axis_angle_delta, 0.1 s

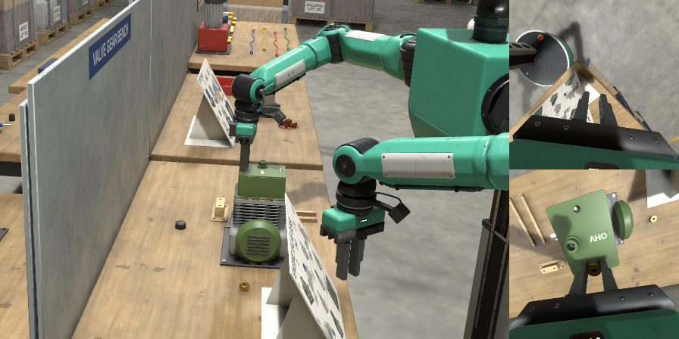R 472 -441 255, 0 0 -100, 33 95 0, 24. L 452 323 320, -1 0 -100, 92 39 -1, 19. Base. Camera 924 1455 933, -23 -91 -34, -97 23 6

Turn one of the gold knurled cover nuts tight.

right position: 0.0 0.0 0.0; rotation: 0.00 0.00 -1.00 28.7; gripper: 0.0
left position: 0.0 0.0 0.0
base: 0.0 0.0 0.0
